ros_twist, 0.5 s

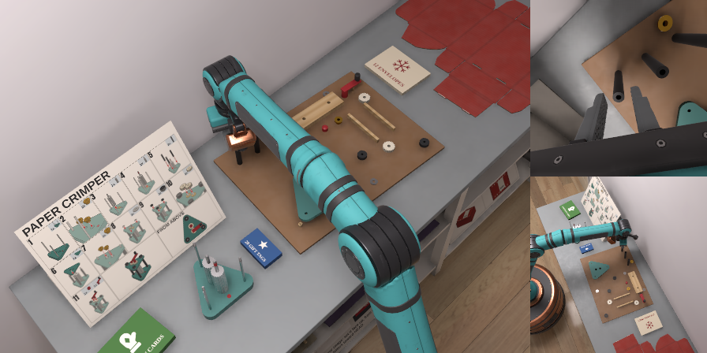R 859 179 115, 0 0 -100, -4 -100 0, 32. Camera -152 376 1403, 55 -14 -82, -34 -94 -7

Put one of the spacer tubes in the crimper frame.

twist: {linear: {x: 0.000, y: 0.000, z: -0.026}, angular: {x: 0.00, y: 0.00, z: 0.00}}
gripper: {position: 0.032}
